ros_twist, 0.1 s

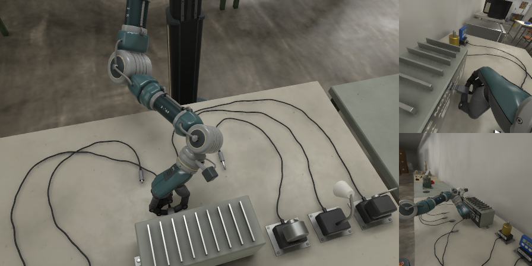R 656 -302 41, 46 -7 -88, -10 -99 3, 6, tips 18 32 106, 18 61 108, 6 45 63, -10 42 56, -22 42 51. Base. Camera 896 -362 807, -49 24 -84, 35 93 6

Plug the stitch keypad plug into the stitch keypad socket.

twist: {linear: {x: 0.002, y: 0.010, z: 0.002}, angular: {x: 0.00, y: 0.00, z: 0.00}}
gripper: {position: 0.000}
thumb: {thumb_x: 0.010, thumb_y: 0.090, thumb_z: -0.070}
index: {index_x: 0.020, index_y: -0.080, index_z: -0.070}
middle: {middle_x: 0.000, middle_y: 0.000, middle_z: 0.000}
ring: {ring_x: 0.002, ring_y: 0.008, ring_z: 0.012}
little: {little_x: 0.006, little_y: 0.000, little_z: 0.011}
cmd_vel: {linear: {x: 0.000, y: 0.000}, angular: {z: 0.00}}
